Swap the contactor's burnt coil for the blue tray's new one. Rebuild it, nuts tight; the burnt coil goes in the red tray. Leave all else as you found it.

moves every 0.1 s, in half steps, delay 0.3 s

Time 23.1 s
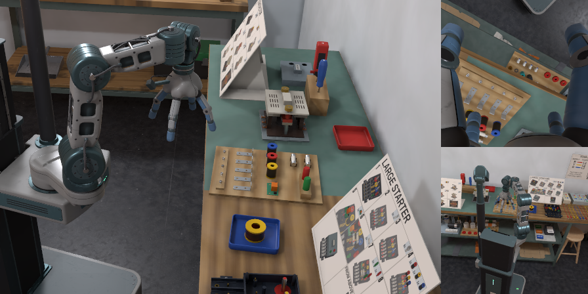C533 R483705603500600500530499595160t500407658i593500658m500593658r407500658e426649568

hold
R500496500
R500484500e500484500
R500468500e502466498
R500452500e498454502
R500442500e490450506
R500442500e490452506
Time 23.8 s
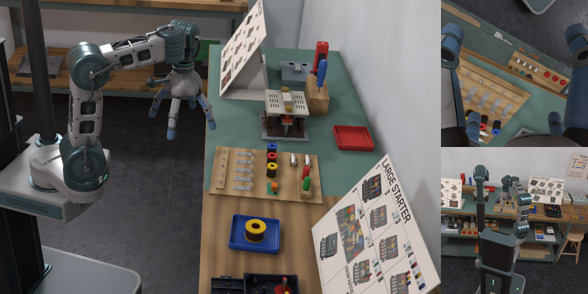C533 R483703604500600500530500595160t500407658i593500658m500593658r407500658e426648568

R500448500e496454502
R500450500e500454500
R500450500e502454500
R500450500e502454500
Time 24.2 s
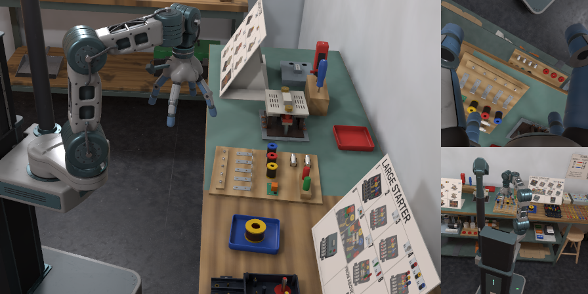C533 R483692603501600500530500595160t500407658i593500658m500593658r407500658e424638569

R500456500e508456496
R500470500e516464492
Re512482494
hold
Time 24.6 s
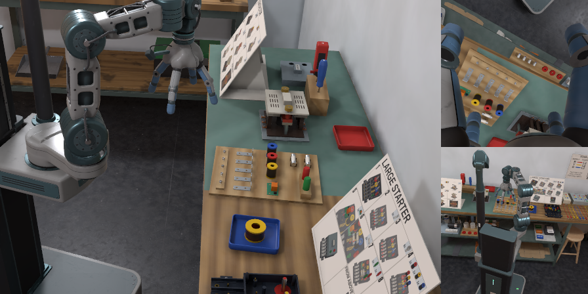C533 R483682603501600500530500595160t500407658i593500658m500593658r407500658e424628569

hold
hold
hold
hold
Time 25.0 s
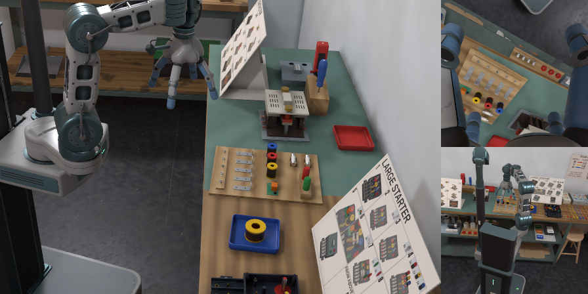C533 R483680603500600500530500595160t500407658i593500658m500593658r407500658e426623568

B500500503
B500500509
B500500517
B500500524
R500498502 B500500530
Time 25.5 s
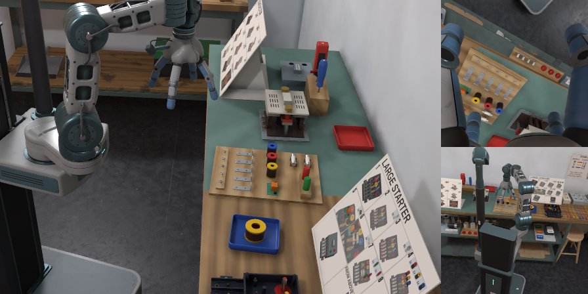C533 R483680604500600500530499595160t500407658i593500658m500593658r407500658e426623568

B500500536
B500500542
B500500548
B500500553
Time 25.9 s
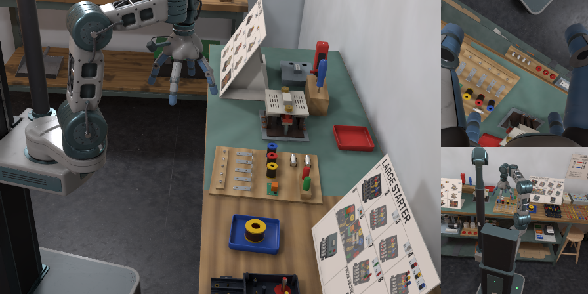C533 R483679611500600501523499597160t500407658i593500658m500593658r407500658e428623571

R500500502 B500500558
B500500562
B500500566
B500500570
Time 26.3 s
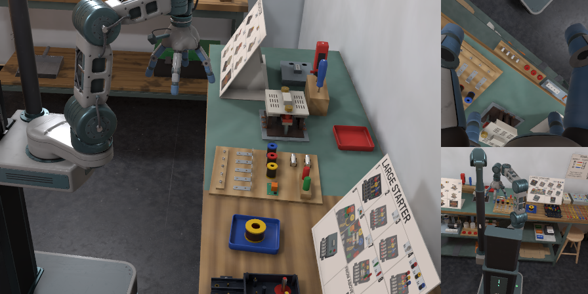C533 R480679626500600501509499600160t500407658i593500658m500593658r407500658e431623579

B500500575
B500500578
B500500580
B500500582
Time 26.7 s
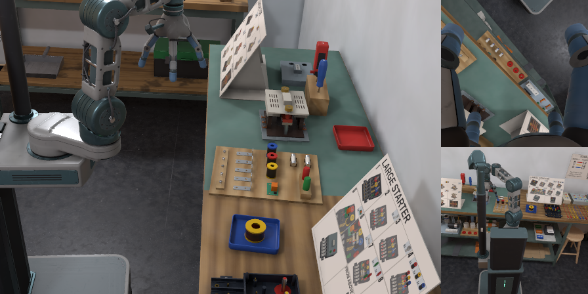C533 R472679647500600501489499599160t500407658i593500658m500593658r407500658e434623591

B500500584
B500500585
B500500585
B500500585
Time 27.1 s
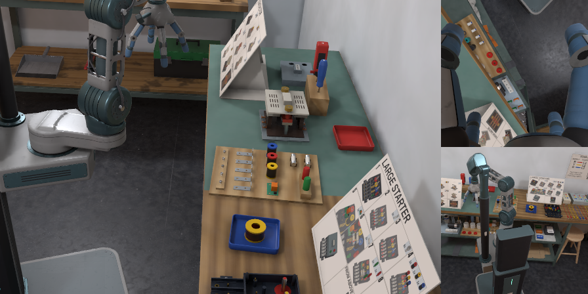C533 R457679669500600501466500594160t500407658i593500658m500593658r407500658e434623606

B500500584
B500500583
B500500581
B500500579
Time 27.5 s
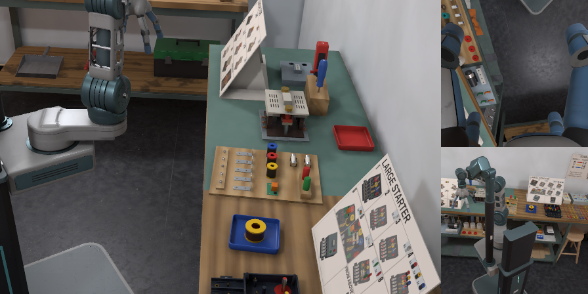C533 R437679688500600500443500582160t500407658i593500658m500593658r407500658e430623621

B500500576
B500500573
B500500569
B500500565
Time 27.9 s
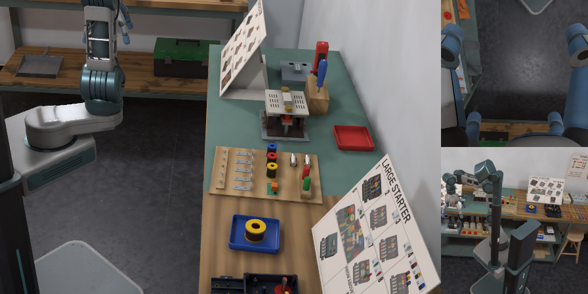C533 R413679701500600500425500566160t500407658i593500658m500593658r407500658e422623634

B500500560
B500500555
B500500550
B500500544
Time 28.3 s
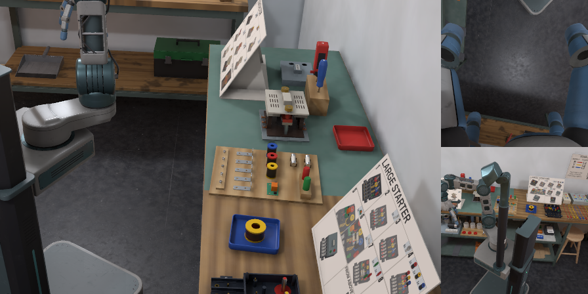C533 R390679707500600500412500548160t500407658i593500658m500593658r407500658e414623644

B500500538
B500500532
B500500526
R502500500 B500500519
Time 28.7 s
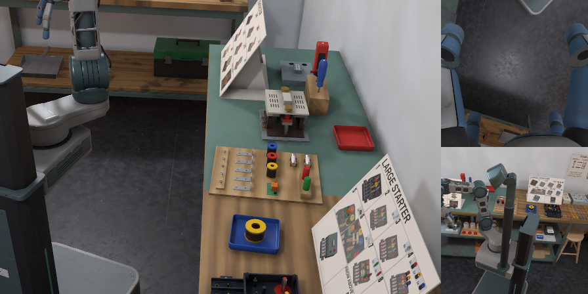C533 R373679708500600500406500534160t500407658i593500658m500593658r407500658e406623649

B500500512
B500500506
B501500499
B504500491
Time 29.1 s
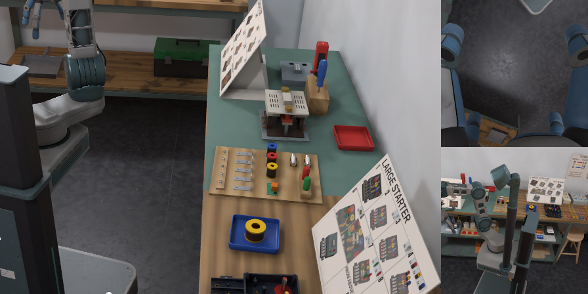C533 R364679707500600500403500526160t500407658i593500658m500593658r407500658e402623652

B507500482
B511500474
R502500500 B514500466
B517499459
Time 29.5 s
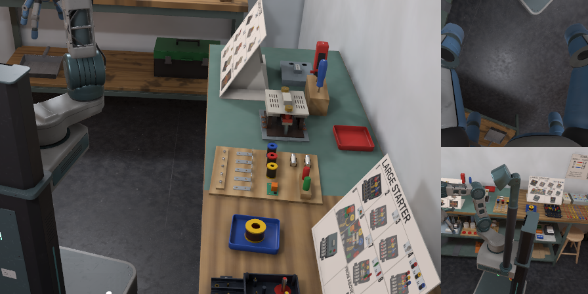C533 R364679708500600500403500526160t500407658i593500658m500593658r407500658e402623652

B520499452
R502500500 B523499447
B525499441
R502500500 B528498435
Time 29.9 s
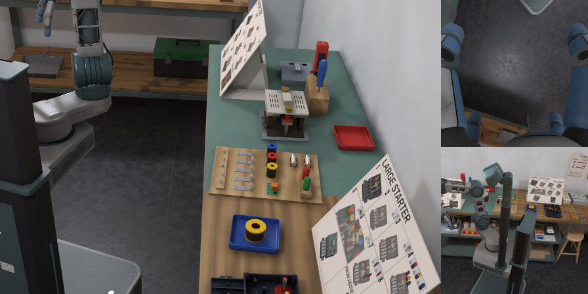C533 R377679714500600500406500535160t500407658i593500658m500593658r407500658e409623655

B530498430
B532498428
B533498424
B534497420
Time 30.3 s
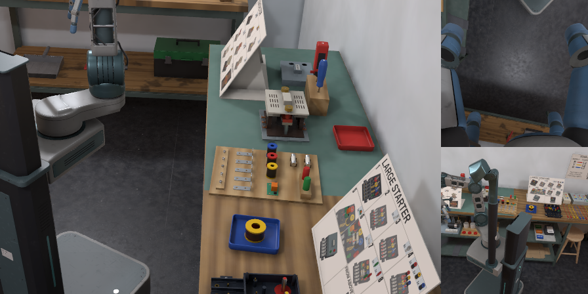C533 R401679722500600501414500551160t500407658i593500658m500593658r407500658e422623658

R502500499 B535497418
B536497419
B536497419
B535497419
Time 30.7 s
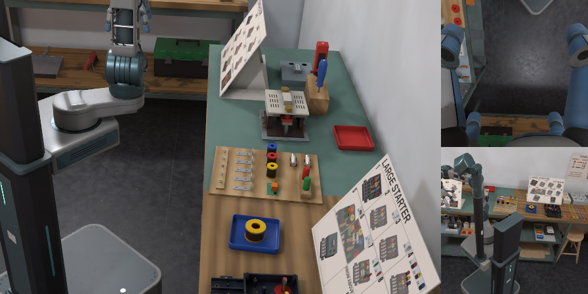C533 R434679726500600500428500570160t500407658i593500658m500593658r407500658e440623658

B534497420
B534497422
B533497425
B531497430
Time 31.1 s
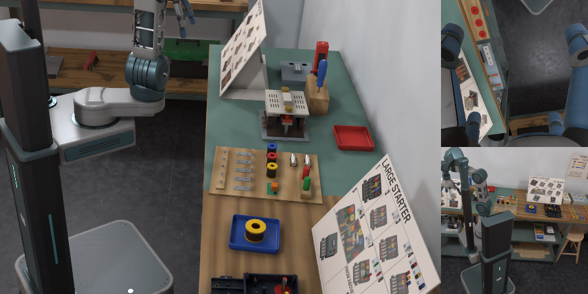C533 R470679721500600500448500586160t500407658i593500658m500593658r407500658e458623655

B529498434
B527498439
B525498443
B523498449
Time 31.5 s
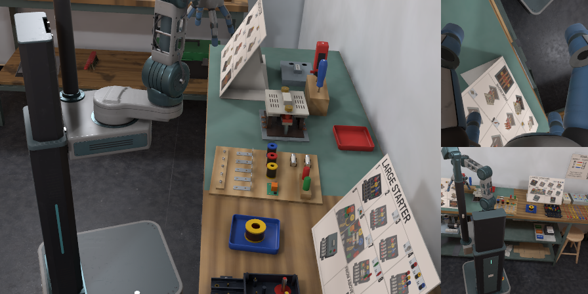C533 R501680709500600501470499595160t500407658i593500658m500593658r407500658e474623647

B520499456
B516499463
B513499469
R497500501 B510499476
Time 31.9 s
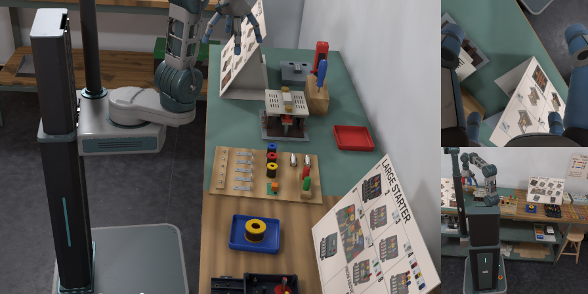C533 R523679695500600501487499599160t500407658i593500658m500593658r407500658e485623639

R499500502 B506499484
B503499492
R497498501
hold
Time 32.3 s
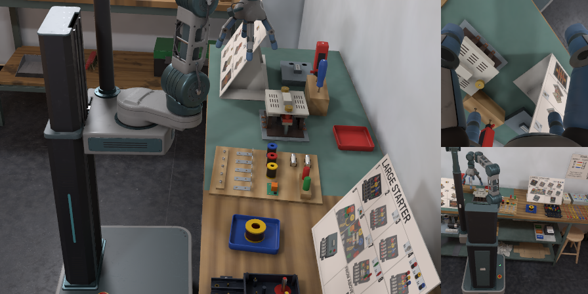C533 R533680686500600501497499600160t500407658i593500658m500593658r407500658e491623634

hold
B500500500
E489503
E464510
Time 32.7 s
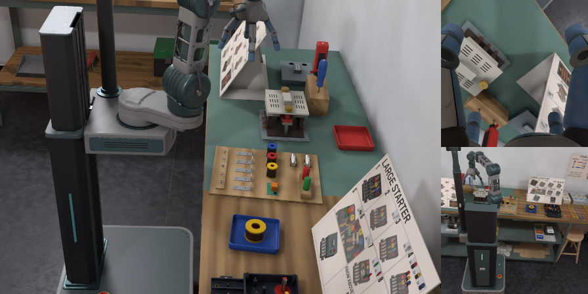C533 R534679685500600501498499600160t500407658i593500658m500593658r407500658e491623633

E430520
E398529
E375535
E366538
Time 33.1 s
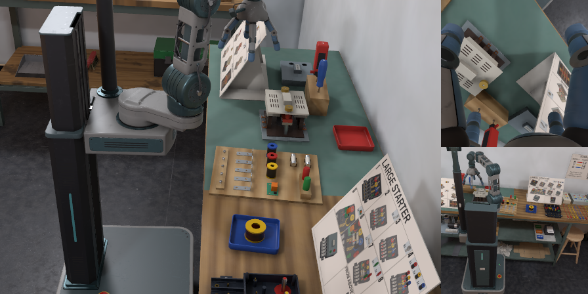C533 R534679685500600501498499600160t500407658i593500658m500593658r407500658e491623633

E373536
E394530
E427521
hold
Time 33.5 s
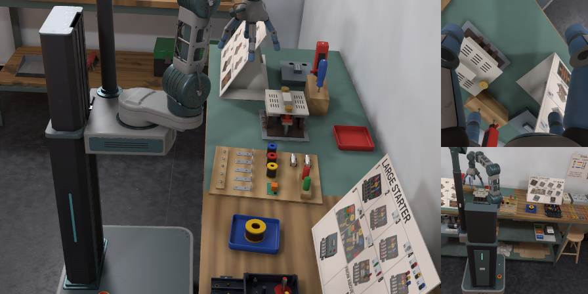C533 R534679685500600501498499600160t500407658i593500658m500593658r407500658e491623633

hold
hold
hold
hold
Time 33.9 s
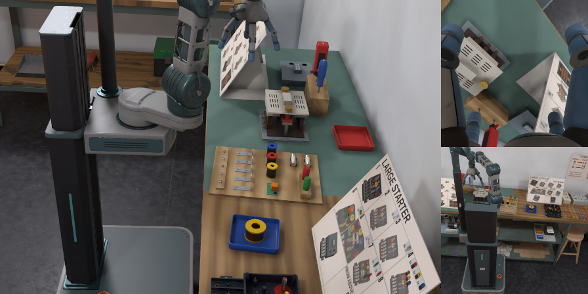C533 R534679685500600501498499600160t500407658i593500658m500593658r407500658e491623633

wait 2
R502502499t500512500i488500500m500488500r512500500
R503504498
Rt500511499i489500499m500489499r511500499
Rt500510499i490500499m500490499r510500499
Rt500512500i489500500m500489500r511500500
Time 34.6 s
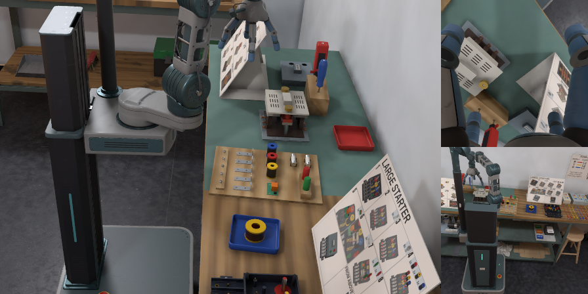C533 R534680685500600500498500600160t500410658i590500658m500590658r410500658e492623633

Rt500512500i488500500m500488500r512500500
Rt500513500i488500500m500488500r512500500
Rt500512500i488500500m500488500r512500500
Rt500512500i488500500m500488500r512500500
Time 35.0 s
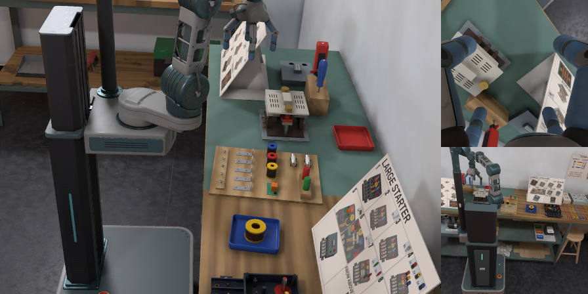C533 R535680685500600501498500600130t500426657i575500657m500575657r425500657e492624633

R502500499500504500500t500512500i488500500m500488500r512500500
R503502498500510500500t500512500i488500500m500488500r512500500
R506506498501522502500t500512500i488500500m500488500r512500500
R510510501502536503500t500512500i488500500m500488500r512500500
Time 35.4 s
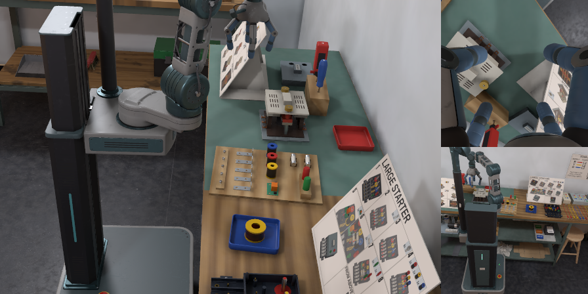C533 R535680685500600501498499600100t500442657i561500658m500561658r439500658e492624633

R517512500502550503500t500512500i488500500m500488500r512500500
R522514500501562504500t500512500i487500500m500487500r513500500
R524516496501574504500t500512500i487500500m500487500r513500500e512502507
R528518495501584504500t500505500i487500500m500487500r513500500
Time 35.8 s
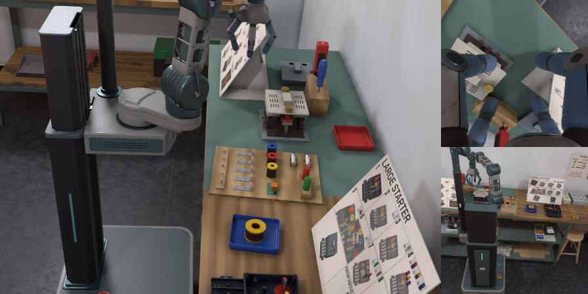C533 R536681685499600501513499599070t500458657i547500658m500547658r453500658e492624633

R533522492499594506500t500505500i494500500m500494500r506500500
R535524491500604507500i495500500m500495500r505500500
R539526490499610506500t500507497i491500496m500491496r509500496
R542528484497616507500t500501500i497500500m500497500r503500500
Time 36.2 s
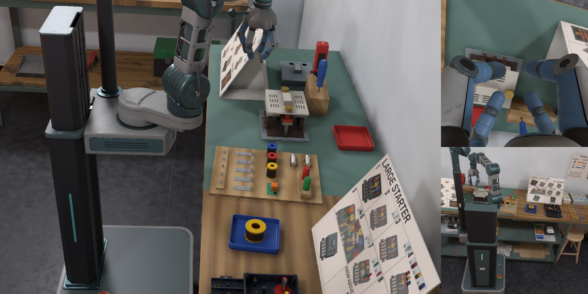C533 R541685684496600503561500579041t500472658i531500658m500531658r469500658e494624634

R540530478497620507500
R542532477494624506500
R541530472493626504500
R541530468493624504500
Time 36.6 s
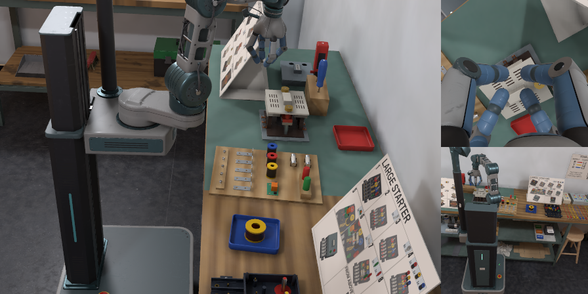C533 R549691682494600506599505512028t500477656i524500656m500524656r476500656e497624636

R538532463493622504500
R535532459492618503500
R533530459492614503500
R527528458493608500500
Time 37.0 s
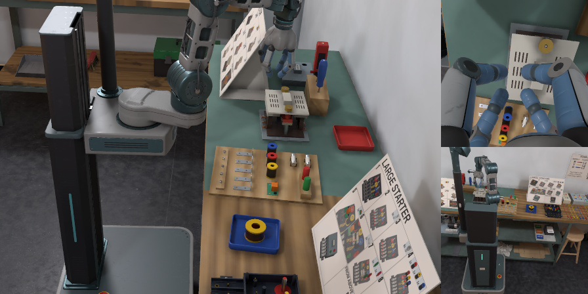C533 R558698676495600507570509429032t500474658i526500658m500526658r474500658e499624638

R523526458493600500500
R516524460493590500500
R514520464493580500500
R512518468493568500500
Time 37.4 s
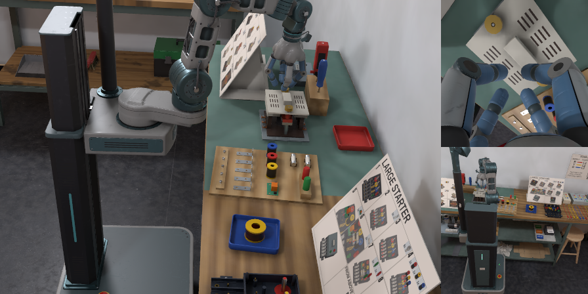C533 R565704667497600506493505400032t500474658i526500658m500526658r474500658e501624639

R508514473494556499500
R504512478496542498500
R503506483496530498500
R502504492497518499500
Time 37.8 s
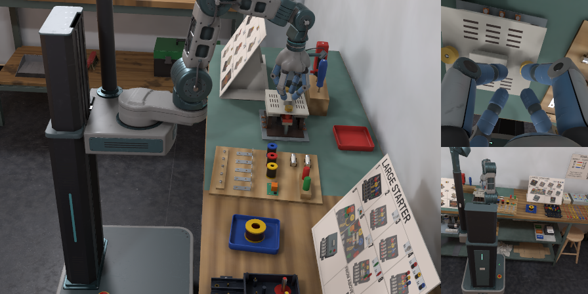C533 R568709659499600502438501421032t500474658i526500658m500526658r474500658e502624640

R501502497
hold
hold
hold
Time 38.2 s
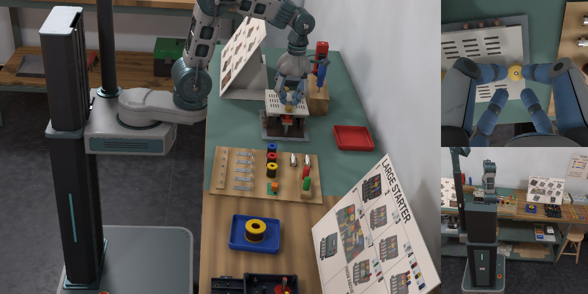C533 R569711655500600500421500439032t500474658i526500658m500526658r474500658e502624641

R502512499
R502522496500502500500
R502528496
R502526499
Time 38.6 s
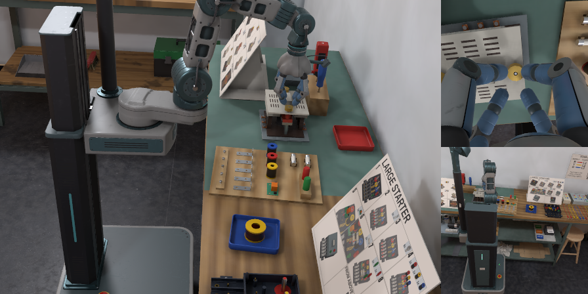C533 R569711655500600500421500439032t500474658i526500658m500526658r474500658e502624641

R500522500
R500516500
R500508500
hold
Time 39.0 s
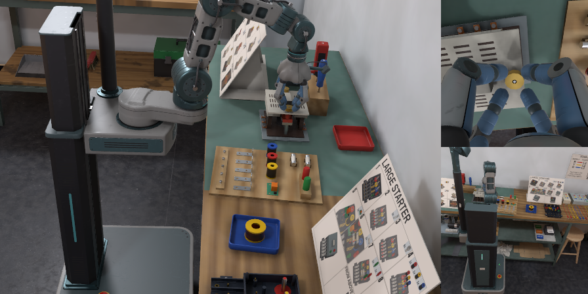C533 R569716655500600500420500440032t500474658i526500658m500526658r474500658e504625641

R500500500
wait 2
Rt500505500i494500500m500494500r506500500
hold
Rt500505500i494500500m500494500r506500500
Rt500501499i498500499m500498499r502500499
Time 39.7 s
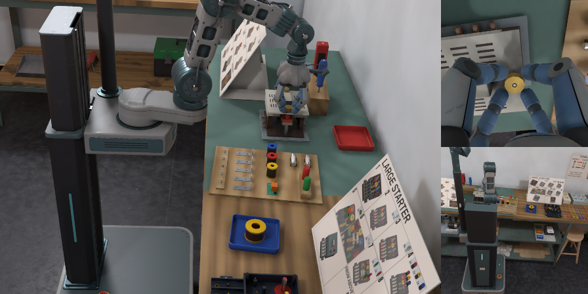C533 R569718655500600500420500440032t500474658i526500658m500526658r474500658e504625641

Rt500505497i491500495m500491495r509500495
Rt500510495i484500492m500484492r516500492
Rt500512494i481500490m500481490r519500490
hold
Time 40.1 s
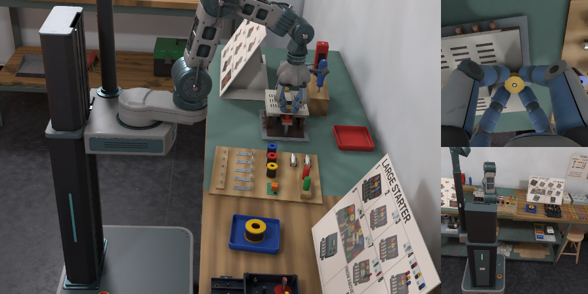C533 R569718655500600500420500440025t500478658i522500658m500522658r478500658e504625641

R500498500500482500500
R500498500500452500500
R500498500501420502500
R500498500503396501500
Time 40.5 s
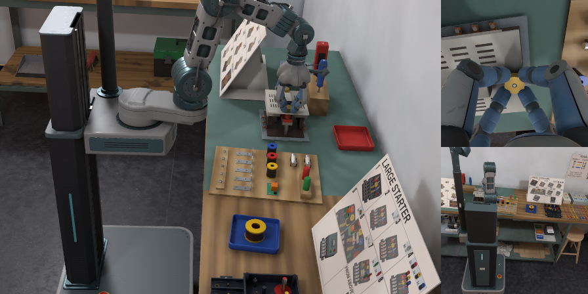C533 R569718655500600500421500439021t500480656i520500657m500520657r480500657e504625641

R500498500502384499500
R500498500502380499500
R500498500500380500500e504504481
R500498500501380502500
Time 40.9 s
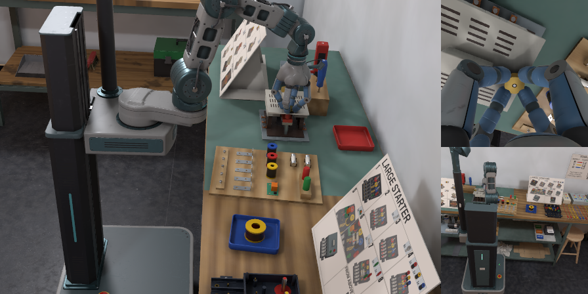C533 R569718655500600500471500404021t500480656i520500657m500520657r480500657e505625640

R500498500503378501500
R500498500503378501500
R500498500502380499500
R500498500500380500500
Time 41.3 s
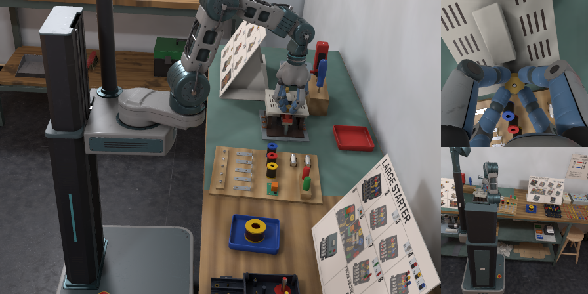C533 R569718655500600500555500416021t500480656i520500657m500520657r480500657e505626636

R500498500500380500500
R500498500501380502500
R500498500501378502500
R500498500500378500500
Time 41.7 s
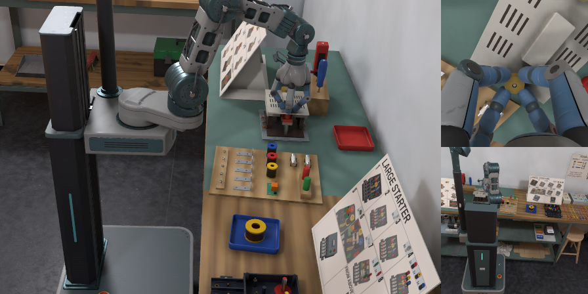C533 R569718655500600500599500489021t500480656i520500657m500520657r480500657e506627634

R500498500502380499500
R500498500501380502500
R500498500501380502500
R500498500500380500500
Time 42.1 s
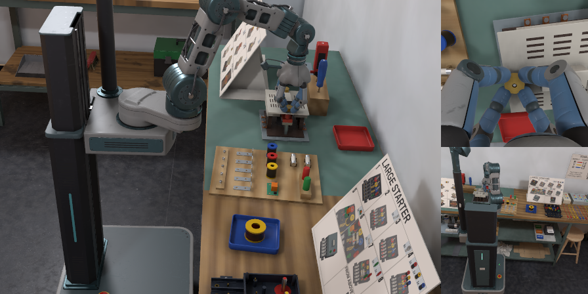C533 R569718655500600500572500570021t500480657i520500657m500520657r480500657e506627633

R500498500502378499500
R500498500502378499500
R500498500500380500500
R500498500500380500500
